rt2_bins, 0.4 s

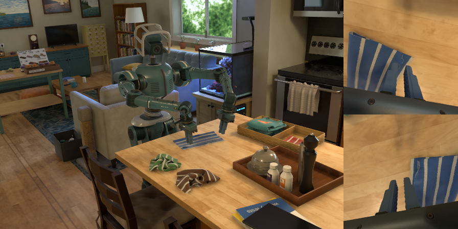R 575 -140 60, -5 13 -99, -100 2 5, 14. L 579 104 53, -6 -24 -97, 100 -3 -5, 14. Base. Camera 1956 -1214 843, -77 54 -33, 58 81 -5

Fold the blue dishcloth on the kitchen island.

0 128 128 128 128 128 128 224 128 127 129 128 128 128 223 128 128 128
